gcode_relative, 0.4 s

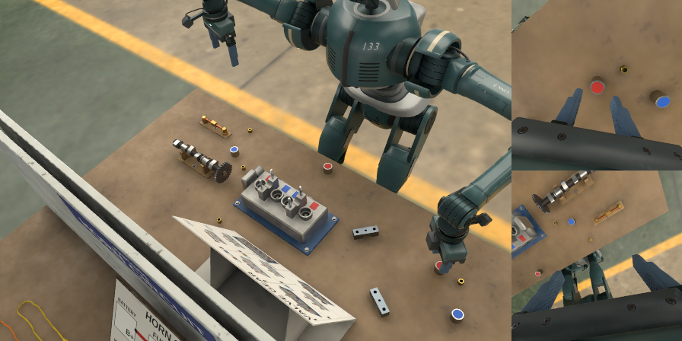R 332 -308 325, 0 0 -100, -29 -96 -1, 110. L 421 475 61, 1 -1 -100, 70 71 1, 46. Base. Camera 1056 628 1141, -41 -51 -76, -66 73 -14

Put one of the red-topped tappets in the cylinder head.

T1 G91 G1 X-1.4 Y-6.9 Z-10.2
